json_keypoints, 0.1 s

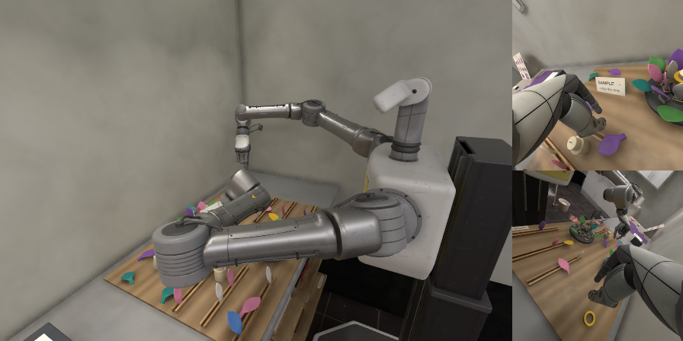R 688 -257 199, -3 -1 -100, -36 93 0, 10, tips 15 32 134, 16 68 135, 7 48 80, -11 44 71. L 587 176 109, 13 -6 -99, -67 -74 -4, 3, tips 16 -36 133, 18 -62 133, 7 -48 79, -11 -44 70. Base. Camera 101 726 641, 44 -81 -38, -88 -47 -3
{"right": {"points": [691.0, -255.8, 318.7, 693.0, -270.7, 198.8, 682.2, -243.1, 198.8], "thumb": [15.5, 32.1, 134.4], "index": [16.3, 68.4, 135.5], "middle": [7.1, 47.5, 80.0], "ring": [-10.7, 43.5, 71.3]}, "left": {"points": [571.8, 182.6, 227.3, 579.6, 167.2, 108.0, 594.9, 184.0, 109.0], "thumb": [16.3, -35.8, 132.6], "index": [17.7, -61.9, 133.2], "middle": [6.8, -47.5, 79.2], "ring": [-11.0, -44.1, 70.5]}, "base": [0.0, 0.0, 0.000]}

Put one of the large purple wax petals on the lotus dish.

{"right": {"points": [696.2, -260.4, 321.7, 700.5, -274.8, 201.8, 690.6, -246.8, 201.7], "thumb": [15.9, 31.7, 134.4], "index": [15.9, 68.8, 135.5], "middle": [7.0, 47.4, 80.0], "ring": [-10.6, 43.5, 71.4]}, "left": {"points": [560.5, 163.5, 206.4, 570.5, 148.5, 87.3, 584.1, 166.4, 88.3], "thumb": [16.3, -37.8, 132.6], "index": [17.7, -61.9, 134.2], "middle": [6.8, -46.4, 80.0], "ring": [-11.0, -43.1, 71.3]}, "base": [0.1, 0.0, 0.000]}
